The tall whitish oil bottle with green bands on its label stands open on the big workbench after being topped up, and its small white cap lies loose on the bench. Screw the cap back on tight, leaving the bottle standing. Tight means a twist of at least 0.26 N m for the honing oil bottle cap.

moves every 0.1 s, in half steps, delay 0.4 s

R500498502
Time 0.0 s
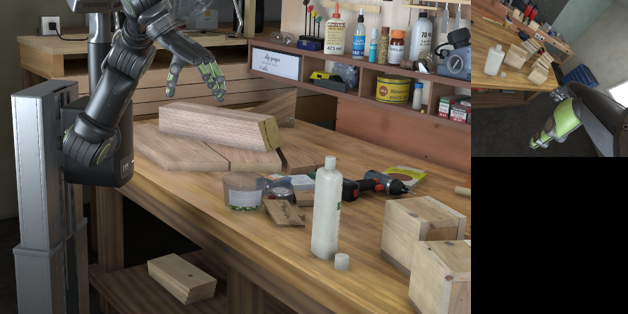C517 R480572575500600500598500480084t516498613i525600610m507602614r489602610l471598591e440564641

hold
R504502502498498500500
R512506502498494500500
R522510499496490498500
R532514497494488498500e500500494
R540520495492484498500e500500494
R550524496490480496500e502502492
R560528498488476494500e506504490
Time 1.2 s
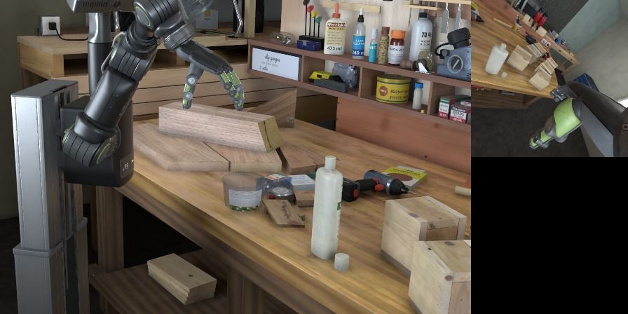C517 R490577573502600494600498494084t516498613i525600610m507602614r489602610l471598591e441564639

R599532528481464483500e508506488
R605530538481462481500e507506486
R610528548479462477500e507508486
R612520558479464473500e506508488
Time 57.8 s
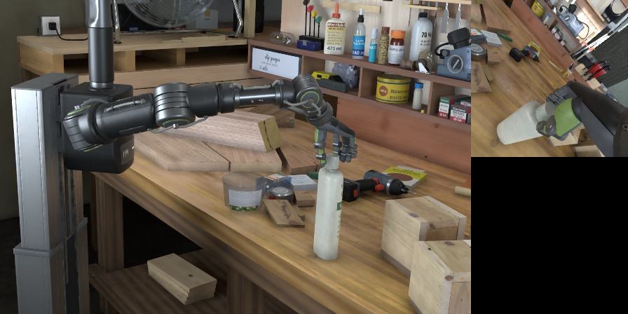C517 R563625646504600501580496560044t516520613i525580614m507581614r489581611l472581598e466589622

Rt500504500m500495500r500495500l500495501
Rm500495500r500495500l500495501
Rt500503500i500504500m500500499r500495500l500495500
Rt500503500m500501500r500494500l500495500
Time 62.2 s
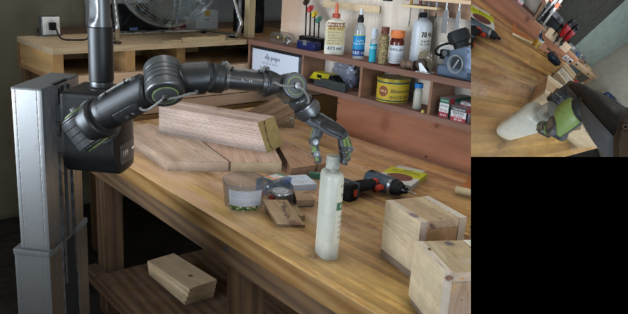C517 R562625646504600498599497512046t516520613i525584614m507581615r489581612l473580598e460577623

hold
R500498500
R502496500
R502496502
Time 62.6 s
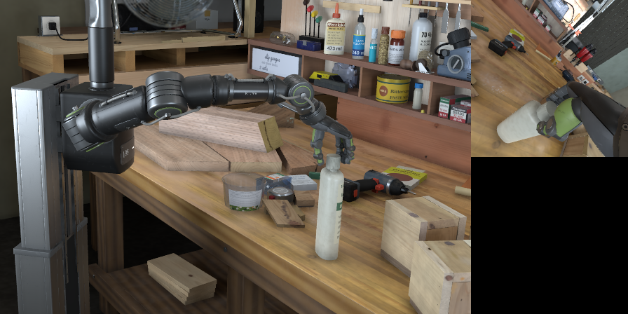C517 R562625646505600500592495538044t516520613i525580614m507581615r489581612l473580598e461582619

hold
R500498502
Rt500501501i500503500m500497500r500498500l500498501
Rt500504500i500500501m500494499r500495500l500495501
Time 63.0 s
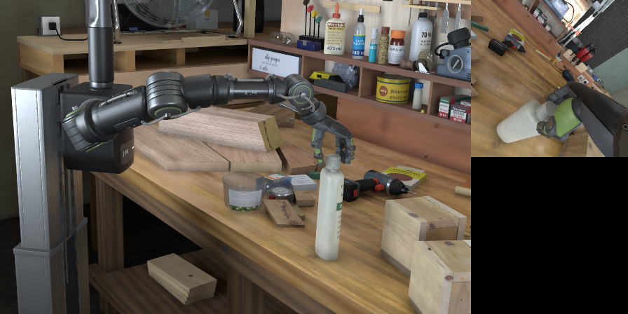C517 R562625645505600500592496538044t516520613i525580614m507581615r489581612l473580598e462583619

Rt500504500
Rt500505500i500497500m500494500r500495500
Rt500504500i500494500r500494500l500496501
Ri500499500m500496500r500494500l500496501
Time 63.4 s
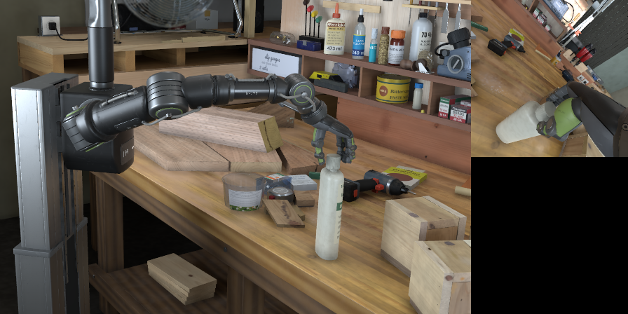C517 R563625645505600500592496538044t516521613i525582614m507579615r489580612l473579598e462583620

Rt500503500m500495500r500494500l500495501
Rt500499500m500495500r500494500l500495500
Rt501505499i500496500m500499500r500497500l500497500
Rt502518494i500489499m500496498
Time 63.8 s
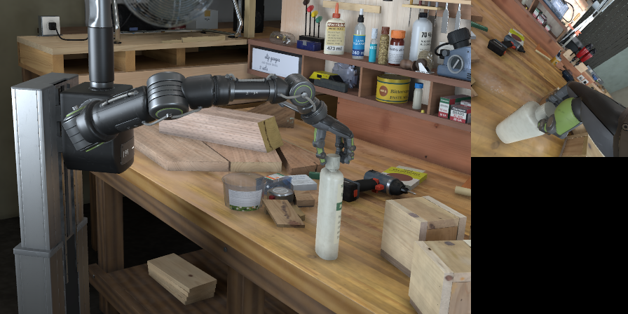C517 R563625645505600500592496538034t516525613i525576614m507574614r489574612l472575599e462583620

Rt504531487i499483497m499493497
Rt504533486i499482497m499490497
Rt504525490i499486497m500491497
Rt503520493i499487498m500491498
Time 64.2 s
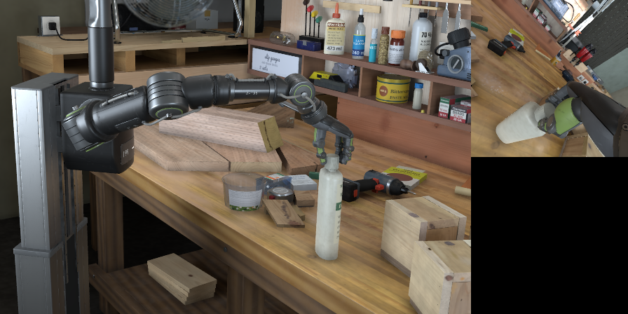C517 R563625645505600500592496538031t516526613i524575614m507571615r489567612l473567599e462583620

Rt504520493
hold
hold
hold
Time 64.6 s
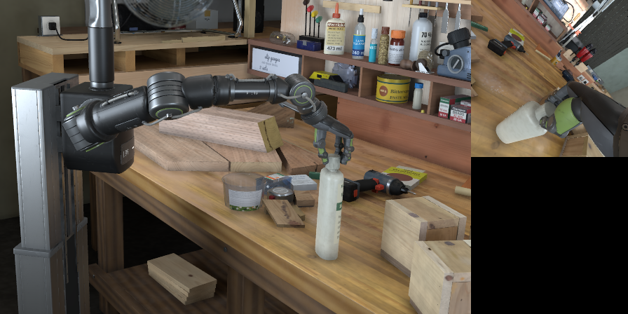C517 R563625645505600500592496538026t515530612i525573614m506572614r489567612l473566599e462583620

hold
R496496500
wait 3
R500504502
R502514500
R500520498
R500524498t504524491i498485498m500490497
Rt505527489i498483497m500489496
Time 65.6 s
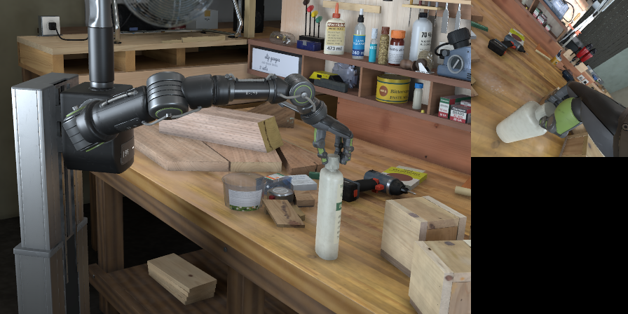C517 R563625645505600500592496538027t516530612i525573614m506572615r489567612l473567599e462583620

Rt505529487i498480496m500488496
Ri498481496
hold
R502522496t506529487
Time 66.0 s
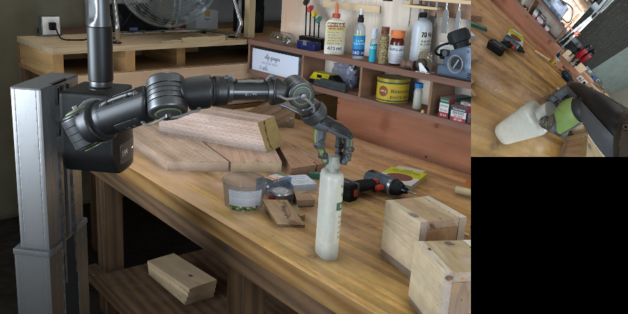C517 R563625645506600500592494538026t516530612i525573614m506572615r489567612l473567599e462583619

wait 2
R498522498
R494524500498504504500
R496524500498524504500
R498524500500546504500e490472512
R498524500500558504500e491466526
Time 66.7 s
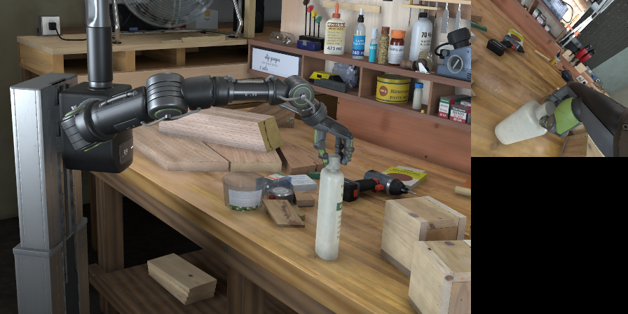C517 R563625645506600500592494538026t516531612i526573614m506572614r489567612l473567599e462584620

R500524500498562504500e495466540
R500524500498564504500
R500524500498564504500
R500524502500564504500
